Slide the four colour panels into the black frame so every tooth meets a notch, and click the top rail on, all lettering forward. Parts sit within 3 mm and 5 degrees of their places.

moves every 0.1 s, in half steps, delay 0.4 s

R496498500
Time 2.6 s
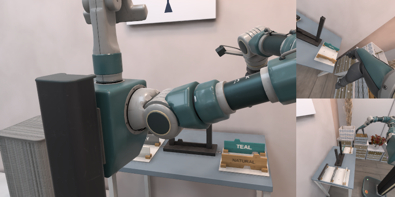C514 R585561463500600499553501585096t515488623i521606624m504606625r487607622l472604602e577518360

hold
Ri501500500r500489501l500498501
Ri502500500m501500500r500458494l502476507
Rm502500500r502436467l506446496
Rm502500500r503448447l507438468
Ri501500500r502476454l504461454
Rr501496475l502487462
Rr500500493l500501484
Rl501500495
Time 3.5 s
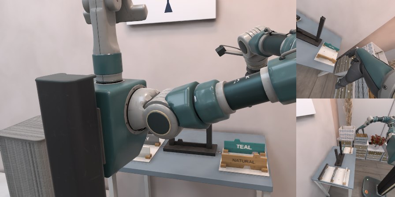C514 R585561463500600499553501585096t515488623i523605624m505606625r488551604l476565606e577518360

Rr500500498 B501502505
Rl501500498 B502508518
B504516536
Rl500500499 B505523552
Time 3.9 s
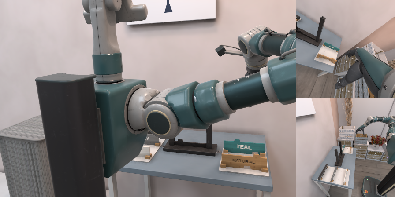C514 R585561463500600499553501585096t515488623i524605624m506606625r490540568l478539562e577518360

B506528564
B506531569
B506531569
B506528562
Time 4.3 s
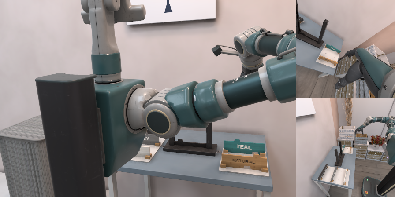C514 R579560473499600500547500588096t515488623i524605624m506606625r490540566l479539560e576517374

B505523551
B503515535
B501507517
hold
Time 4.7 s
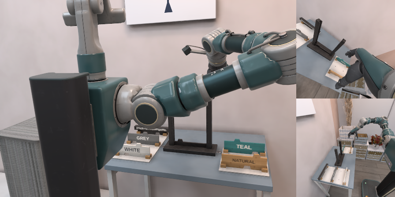C514 R554561503500600499529501596096t515488623i524605624m506606625r490540566l479539560e572518404

hold
hold
hold
hold
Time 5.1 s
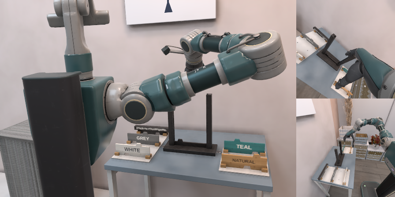C514 R541561514500600499521501598096t515488623i524605624m506606625r490540566l479539560e569519413

hold
R498500498
hold
hold
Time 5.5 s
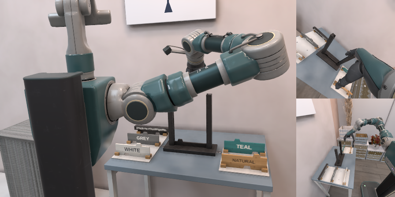C514 R542561514500600499521501598096t515488623i524605624m506606625r490540566l479539560e569518413

hold
hold
R498500498
R504500496500504502500
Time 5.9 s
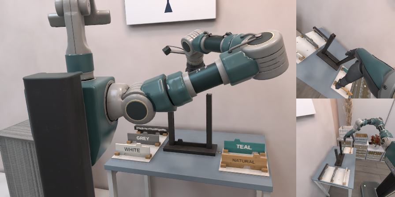C514 R542561514500600499521501598096t515488623i524605624m506606625r490540566l479539560e569518413

R508502494502506504500
R512502492502508506500
R514506492502510508500
R516510492502514510500e512552494
R514512494502514510500e514560500
R512514498500512512500e516566504
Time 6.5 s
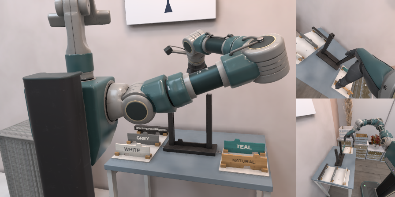C514 R544561513497600500524501597096t515488623i524605624m506606625r490540566l479539560e570522412

R506516502500512512500e514566514
R498520508500510514500e515574520
R488520514500508514500e511570532
R479516521500506512500e511566544
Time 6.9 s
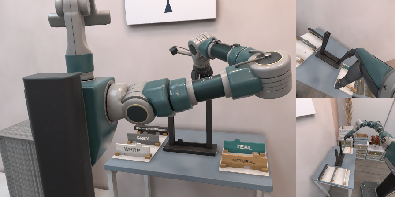C514 R547564512489599502533502594096t515488623i524605624m506606625r490540566l479539560e573533412

R469514525498504510500e506558554
R461508531498502508500e502546566
R453504537496500504500e502534570
R447498538496498500500e498528580
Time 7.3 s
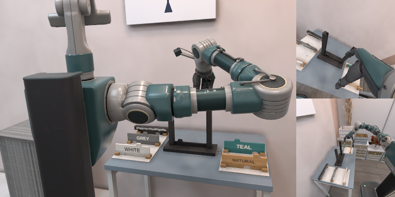C514 R546568515480598502539506592096t515488623i524605624m506606625r490540566l479539560e575548418

R443490538498496498500e494516580
R439484536498494494500e490504582
R439478532498494490500e485492584
R439474530498494488500e484482580
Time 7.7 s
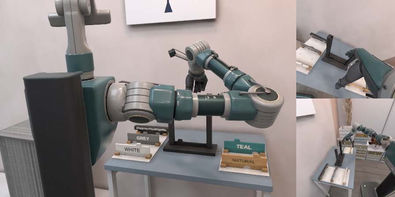C514 R537569522476597500539510592096t515488623i524605624m506606625r490540566l479539560e576557434

R443472526500496486500e482474571
R449470522502498484500e480472565
R453470517502498484500e480472557
R460472515502498484500e483470547
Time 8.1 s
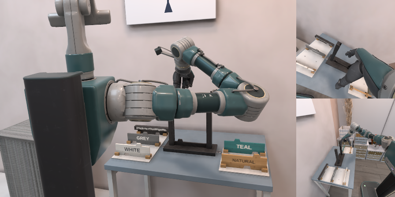C514 R525566529482598497535509593096t515488623i524605624m506606625r490540566l479539560e573556452

R466474511502498486500e483470540
R472478507502500488500e487472526
R480484503502500492500
R486490502502500494500
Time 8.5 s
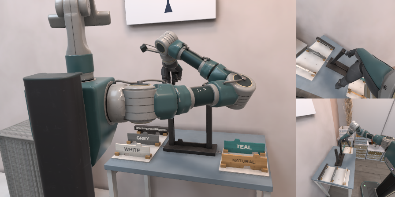C514 R517560534493600498534504594096t515488623i524605624m506606625r490540566l479539560e568550465

R492494500
hold
hold
hold
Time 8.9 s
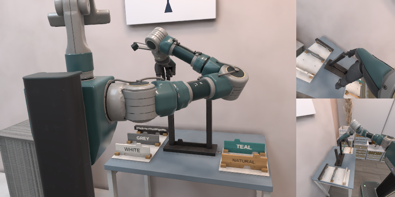C514 R513557535499600500534500594096t515488623i524605624m506606625r490540566l479539560e566545470

hold
R496498498
R494498496
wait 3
R488506502t500505501i500491501m500494500e502492496
R478518507t500511501i500486501m500489500e498488502
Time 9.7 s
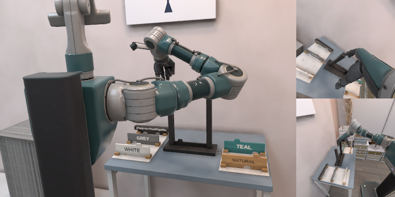C514 R512556535500600500535500594096t515488623i524605624m506606625r490540566l479539560e565545471

R460534515t500511501i500486501m500488500e489496518
R443550520t500513500i500489500m500488500e479512535
R433564530t500512500i500489500m500488500e471524547
R435572540t500513500i500489500m500488500e466530551
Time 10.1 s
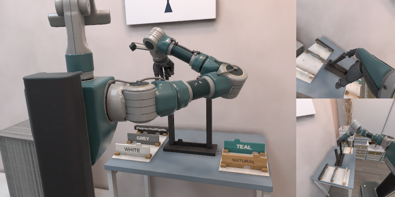C514 R511558536500600500535500594091t515493624i524597626m506601625r490540566l479539560e565543471

R447580548t500513500i500489500m500488500e467534543
R458582555t500512500i500488500m500488500
R466582559t500510500i500488500m500488500
R470582563t500509500i500494500m500488500
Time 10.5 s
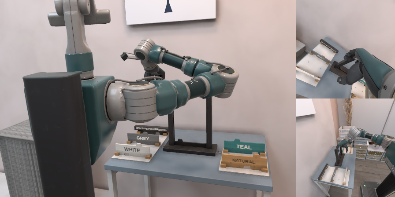C514 R499570542500600500534500594061t515508624i524582626m506586625r490540566l479539560e559547481

R474586563t500508500i500495500m500495500
R478588561t500503500m500496500
R480588559t500503500
R482588555t500504499i500497499m500496499
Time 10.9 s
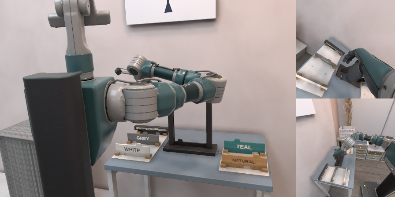C514 R492588555500600499534500594034t515521624i524569626m506571625r490540566l479539560e552555488

R485582544t500501500i500500499m500499500
R489572532t500501500i500501500
R493550518
R498532506
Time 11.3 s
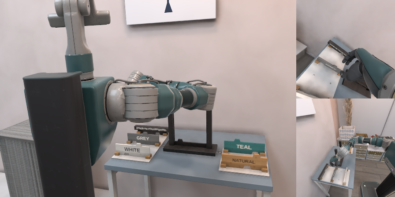C514 R488606567500600499534500594025t515526624i524566626m506567625r490540566l479539560e545564493

R498514500
R498506500
hold
hold
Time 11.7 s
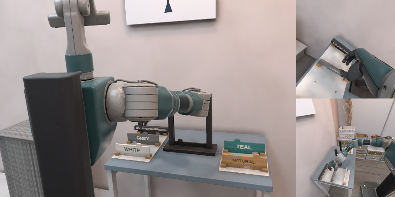C514 R486618572500600500534500594025t515527624i524567626m506566625r490540566l479539560e542570494

hold
R498510496t500504500i500494500m500495500
R498522494
R498542496t500504500i500494500m500495500
R498552498t500504500i500494500m500495500
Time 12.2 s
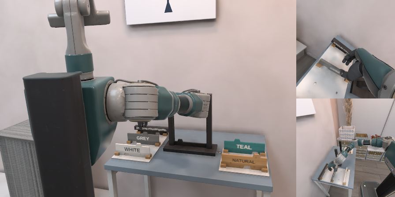C514 R486619572500600500534500594025t515527624i524567626m506566625r490540566l479539560e542571494

R498548498t500504500i500494500m500495500
R498532498t500504500i500494500m500495500
R498514498500502500500t500504500i500494500m500494500
R498506498t500504500i500494500m500495500
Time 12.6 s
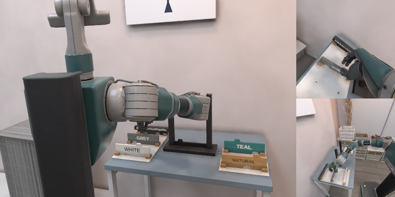C514 R486626571500600500534500594014t515532624i524560626m506561626r490540566l479539560e541574493

Rt500499500i500499499
Rt501508498i499495498m500497498r500501499l500500499
Rt501516494i498493496m500495496r500500497l501500497
Rt502523491i497490496m500493495
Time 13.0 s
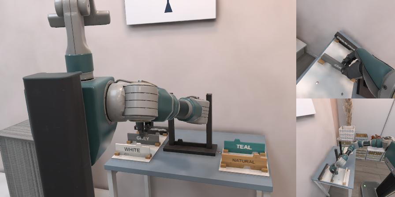C514 R486631571500600500535500594005t515534625i524555627m506555626r490540566l479539560e541577493

Rt502521492r500500497
Ri497489496m499491496r500500497l501500497
hold
Rr500500497
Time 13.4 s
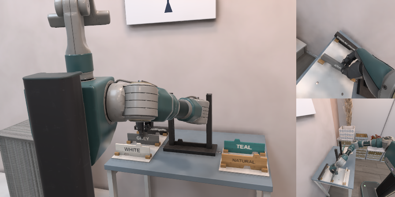C514 R486631571500600500535500594003t515536624i524554626m507554625r490540564l479539557e541577493

Rr500500497l500500498
hold
R500498498
Rr500501498l500501498
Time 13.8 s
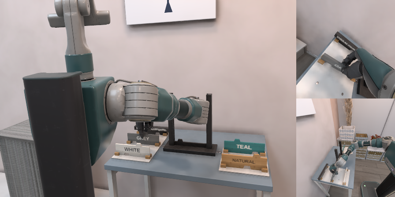C514 R486631571500600500535500594003t515536624i523554626m506554625r490540561l479539555e541577493

hold
hold
R496488498r499501499l500501499
R496474498e504482504
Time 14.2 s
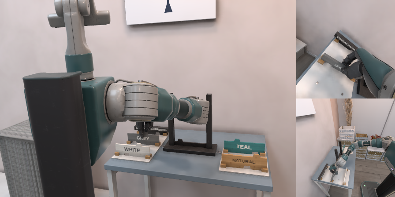C514 R487631571500600500535500594003t515536624i523554626m506554625r490540558l479539553e541577492

R500450494
R504432488r500502499l500501500
R509412478
R513402468498500498500
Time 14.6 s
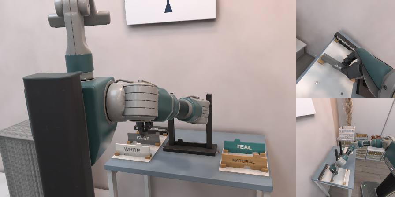C514 R487629571500600500535500594003t515536624i523554626m506554625r490541557l478541551e541575493

R517394460498498496500e528450491
R521394457498498496500e528446489
R525396455498500496500e526446487
R527398457498500496500e529446483
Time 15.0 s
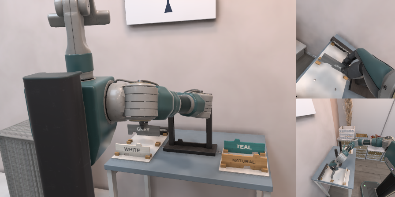C514 R489612567500600500535500594003t515536624i523554626m506554625r490543556l478542551e545568492

R535400459498500494500
R543402463496500494500
R551402470496500496500
R557404474496500496500
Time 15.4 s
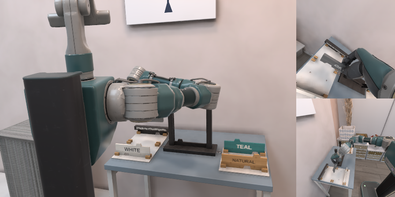C514 R494591559503600499535500594003t515536624i523554626m506554625r490543556l478542551e551557489

R563408480498500494500
R567412484498500494500
R576420488
R586430493498500496500e527468457
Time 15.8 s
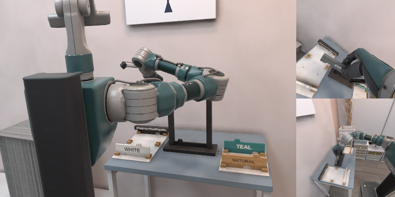C514 R505571552506600497535500594003t515536624i523554626m506554625r490543556l478542551e557548484

R598450497
R602470499
R594496503
R578512504
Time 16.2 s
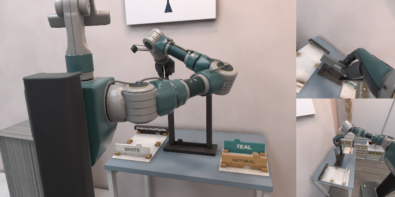C514 R521555550509600496534500594003t515536624i523554626m506554625r490543556l478542551e562541476

R548522503
R520520501
R504514498
hold
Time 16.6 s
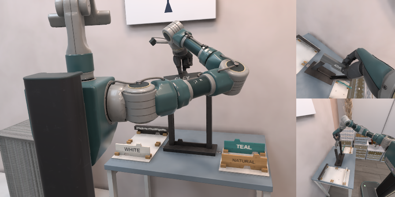C514 R541553550509599496534501594003t515536624i523554626m506554625r490543556l478542551e567542467

R498500498
hold
hold
R496506498506502498500
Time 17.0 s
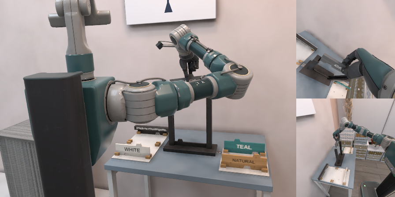C514 R544556551510599496534501594003t515536624i523554626m506554625r490543556l478542551e568543465

R496514498510502498500
R498520498
R498520498
R496522498
R496522498
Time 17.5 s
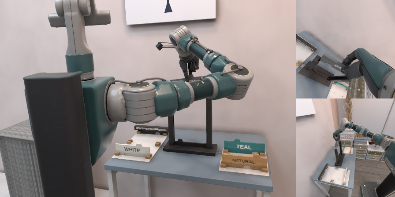C514 R544557551510599499535497594003t515536624i523554626m506554625r490543556l478542551e569545464

R496516500502500502500
R494508500
R498512498504500510500
R504518496505500518500
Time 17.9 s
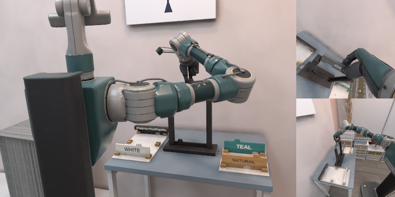C514 R544562551510599500535496594003t515536624i523554626m506554625r490543556l478542551e570547462

R504520494506500516500
R500518496
R496516500
R496522500
